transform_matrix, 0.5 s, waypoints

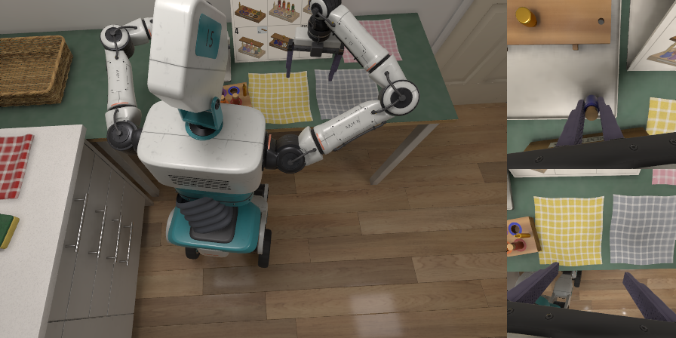R 356 -285 217, 0 0 -100, 0 -100 0, 128. L 503 75 38, 0 0 -100, 30 -95 0, 25. Base. Camera -346 -195 1002, 40 6 -92, 12 -99 -2
right matrix: 1.000 0.001 0.001 0.356 0.001 -1.000 0.002 -0.285 0.001 -0.002 -1.000 0.217; gripper: 0.128
left matrix: 0.954 0.299 -0.001 0.503 0.299 -0.954 -0.003 0.075 -0.002 0.003 -1.000 0.038; gripper: 0.025
base: 0.000 0.000 0.000

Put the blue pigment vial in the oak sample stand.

right matrix: 1.000 0.001 0.000 0.356 0.001 -1.000 0.002 -0.285 0.000 -0.002 -1.000 0.217
left matrix: 0.957 0.291 0.003 0.492 0.291 -0.957 0.002 0.065 0.004 -0.001 -1.000 0.142; gripper: 0.018
